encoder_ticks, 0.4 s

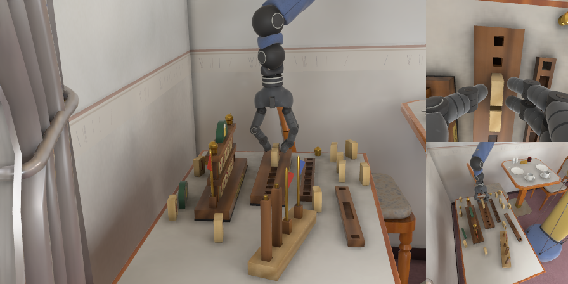R joints 83 66 -116 94 -60 -4 -45, 636 -583 75, -4 1 -100, -95 31 4, 27, tips 0 -25 176, 15 24 178, -15 24 178. Torso joints 860. Base. Camera 978 854 541, -10 -95 -29, -99 12 -5
2988,2804,733,3123,1370,1998,1540,27,0,-25,176,15,24,178,-15,24,178,860,0,0,2048

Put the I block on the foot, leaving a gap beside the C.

3004,2815,742,3137,1346,2000,1544,28,0,-26,176,15,25,178,-15,25,178,860,0,0,2048
